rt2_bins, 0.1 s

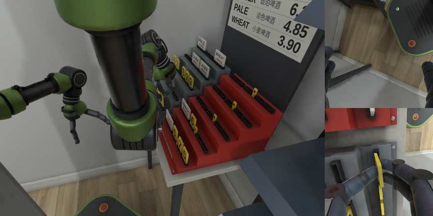R 481 -29 89, -6 5 -100, -75 65 8, 0, tips 0 -8 143, 12 9 146, -12 9 145. L 241 165 -28, 14 -44 -89, -83 43 -35, 126, tips 0 75 145, 12 -74 147, -12 -74 147. Base. Camera -70 -391 549, 65 43 -62, 55 -83 1

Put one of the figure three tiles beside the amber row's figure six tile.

0 121 115 137 128 128 128 255 128 128 128 128 128 128 128 128 128 128 128 128 128 128 128 0 128 128 128 128 128 128 128 128 128 128 128 128
